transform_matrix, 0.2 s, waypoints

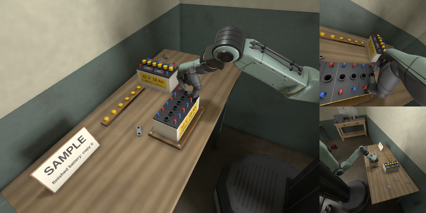R 493 94 94, 5 10 -99, 83 -55 -1, 9, tips 22 35 129, 24 74 131, 8 53 79, -13 50 70. Base. Camera 279 571 539, 42 -58 -70, -85 -52 -9
matrix: 0.551 0.833 0.053 0.493 0.827 -0.554 0.097 0.094 0.110 -0.010 -0.994 0.094; gripper: 0.009; thumb: 0.022 0.035 0.129; index: 0.024 0.074 0.131; middle: 0.008 0.053 0.079; ring: -0.013 0.050 0.070
base: 0.000 0.000 0.000

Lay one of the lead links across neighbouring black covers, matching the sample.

matrix: 0.551 0.833 0.053 0.493 0.827 -0.554 0.097 0.093 0.110 -0.010 -0.994 0.095; gripper: 0.008; thumb: 0.022 0.036 0.129; index: 0.023 0.076 0.131; middle: 0.008 0.052 0.087; ring: -0.013 0.050 0.076
